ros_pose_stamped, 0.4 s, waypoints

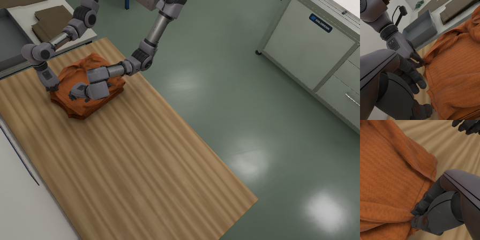R 587 -67 110, -3 -21 -98, 2 98 -21, 0, tips 14 38 125, 21 51 126, 5 51 126, -11 47 122, -28 49 109. L 560 140 189, 5 -14 -99, -9 98 -15, 26, tips 15 -26 124, 22 -68 125, 5 -67 125, -13 -68 122, -32 -68 109. Base. Camera 1012 896 1362, -50 -24 -84, -63 76 16
right_pose: {position: {x: 0.5870, y: -0.0667, z: 0.1100}, orientation: {x: -0.012, y: -0.994, z: 0.105, w: 0.012}}
right_gripper: {position: 0.0000}
right_thumb: {thumb_x: 0.0136, thumb_y: 0.0382, thumb_z: 0.1253}
right_index: {index_x: 0.0207, index_y: 0.0508, index_z: 0.1258}
right_middle: {middle_x: 0.0050, middle_y: 0.0505, middle_z: 0.1256}
right_ring: {ring_x: -0.0107, ring_y: 0.0468, ring_z: 0.1219}
right_little: {little_x: -0.0284, little_y: 0.0487, little_z: 0.1088}
left_pose: {position: {x: 0.5604, y: 0.1396, z: 0.1888}, orientation: {x: -0.048, y: 0.996, z: -0.073, w: 0.021}}
left_gripper: {position: 0.0264}
left_thumb: {thumb_x: 0.0150, thumb_y: -0.0261, thumb_z: 0.1243}
left_index: {index_x: 0.0223, index_y: -0.0675, index_z: 0.1251}
left_middle: {middle_x: 0.0050, middle_y: -0.0674, middle_z: 0.1253}
left_ring: {ring_x: -0.0126, ring_y: -0.0680, ring_z: 0.1221}
left_little: {little_x: -0.0325, little_y: -0.0679, little_z: 0.1090}
base: {forward: 0.0000, left: 0.0000, turn_left: 0.000}

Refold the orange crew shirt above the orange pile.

right_pose: {position: {x: 0.5867, y: -0.0621, z: 0.1064}, orientation: {x: -0.012, y: -0.994, z: 0.105, w: 0.012}}
right_thumb: {thumb_x: 0.0190, thumb_y: 0.0704, thumb_z: 0.1106}
right_index: {index_x: 0.0197, index_y: 0.0323, index_z: 0.1175}
right_middle: {middle_x: 0.0050, middle_y: 0.0422, middle_z: 0.1213}
right_ring: {ring_x: -0.0103, ring_y: 0.0474, ring_z: 0.1218}
right_little: {little_x: -0.0288, little_y: 0.0485, little_z: 0.1088}
left_pose: {position: {x: 0.5605, y: 0.1405, z: 0.1887}, orientation: {x: -0.048, y: 0.996, z: -0.073, w: 0.021}}
left_thumb: {thumb_x: 0.0150, thumb_y: -0.0263, thumb_z: 0.1241}
left_index: {index_x: 0.0222, index_y: -0.0674, index_z: 0.1251}
left_ring: {ring_x: -0.0130, ring_y: -0.0673, ring_z: 0.1219}
left_little: {little_x: -0.0326, little_y: -0.0680, little_z: 0.1090}
base: {forward: 0.0002, left: 0.0000, turn_left: 0.000}
